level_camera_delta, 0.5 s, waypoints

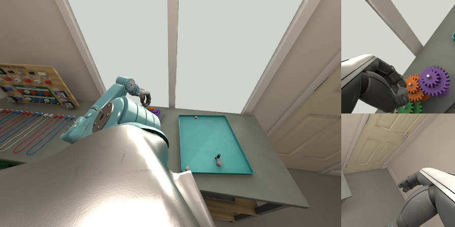R 409 73 -62, 0 100 0, 95 0 32, 96, tips 15 -12 123, 21 106 124, 4 106 125. L -162 456 602, 1 100 -1, -41 0 -91, 11, tips 15 -35 124, 24 -61 125, 6 -60 124. Base. Head 71 42. Camera 578, 0 66 75, 100 0 0

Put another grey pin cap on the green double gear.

R500500500 L473525510501501500489t501487496i499507498m500507497 B500500500
